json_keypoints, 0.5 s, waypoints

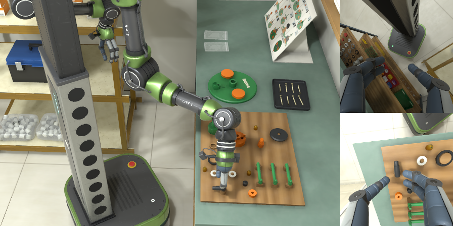R 215 -602 934, 0 0 -100, 51 86 0, 28, tips 0 -23 145, 12 22 147, -12 22 147. L 117 189 962, -10 -39 -92, -24 90 -36, 50, tips 0 34 145, 12 -33 146, -12 -33 146. Base. Camera -351 -1330 2118, 33 64 -69, 89 -46 -1
{"right": {"points": [215.3, -601.6, 1053.9, 202.8, -622.1, 933.9, 227.3, -580.9, 933.9], "thumb": [0.0, -23.2, 145.1], "index": [11.5, 21.9, 146.6], "middle": [-11.5, 21.7, 146.8]}, "left": {"points": [128.3, 236.4, 1072.0, 108.5, 220.8, 949.6, 125.3, 157.9, 974.8], "thumb": [0.0, 34.2, 145.5], "index": [11.5, -32.7, 146.3], "middle": [-11.5, -32.7, 146.3]}, "base": [0.0, 0.0, 0.000]}

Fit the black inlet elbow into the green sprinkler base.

{"right": {"points": [214.6, -599.5, 1012.0, 201.9, -619.8, 892.0, 226.9, -578.8, 892.0], "thumb": [0.0, -23.5, 145.1], "index": [11.5, 21.5, 146.2], "middle": [-11.5, 22.0, 146.4]}, "left": {"points": [128.4, 236.4, 1072.0, 108.4, 220.9, 949.6, 125.3, 157.9, 974.8], "thumb": [0.0, 34.4, 145.5], "index": [11.5, -33.3, 146.4], "middle": [-11.5, -33.3, 146.4]}, "base": [0.1, 0.1, 0.000]}
